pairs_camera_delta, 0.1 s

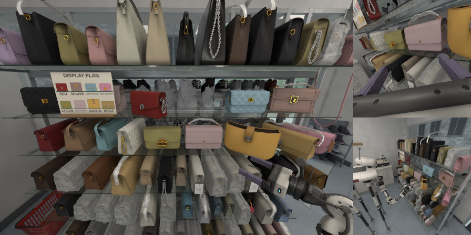R 291 193 476, -65 -22 73, 76 -19 62, 110. Base. Head 0 17. Camera 1498, 0 -96 -29

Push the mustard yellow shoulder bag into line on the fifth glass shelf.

position x=+1 y=+0 z=+0 rotation rx=+0.0 ry=+0.0 rz=+0.1 | base forward=+1 left=-29 turn_left=+0.2 | head pan=+0.1 tilt=+0.0
